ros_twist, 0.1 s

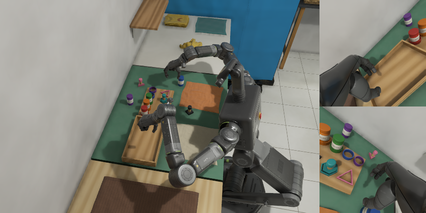R 544 -229 121, 0 0 -100, 99 12 0, 59, tips 15 10 125, 24 83 126, 6 84 126, -10 40 66, -22 39 60. L 479 290 171, 0 -1 -100, -100 0 0, 38, tips 15 -21 124, 24 -73 125, 6 -74 125, -10 -41 66, -22 -39 59. Base. Camera 33 1166 1327, 28 -65 -71, -92 -39 -1

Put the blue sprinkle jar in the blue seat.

right_twist: {linear: {x: -0.080, y: -0.170, z: -0.012}, angular: {x: 0.01, y: -0.03, z: -0.06}}
right_gripper: {position: 0.059}
right_thumb: {thumb_x: 0.000, thumb_y: 0.000, thumb_z: 0.000}
right_index: {index_x: 0.000, index_y: 0.000, index_z: 0.000}
right_middle: {middle_x: 0.000, middle_y: 0.000, middle_z: 0.000}
right_ring: {ring_x: 0.000, ring_y: 0.000, ring_z: 0.000}
right_little: {little_x: 0.000, little_y: 0.000, little_z: 0.000}
left_twist: {linear: {x: 0.000, y: 0.000, z: 0.000}, angular: {x: 0.00, y: 0.00, z: 0.00}}
left_gripper: {position: 0.037}
left_thumb: {thumb_x: 0.000, thumb_y: 0.000, thumb_z: 0.000}
left_index: {index_x: 0.000, index_y: 0.000, index_z: 0.000}
left_middle: {middle_x: 0.000, middle_y: 0.000, middle_z: 0.000}
left_ring: {ring_x: 0.000, ring_y: 0.000, ring_z: 0.000}
left_little: {little_x: 0.000, little_y: 0.000, little_z: 0.000}
cmd_vel: {linear: {x: 0.000, y: 0.000}, angular: {z: 0.00}}
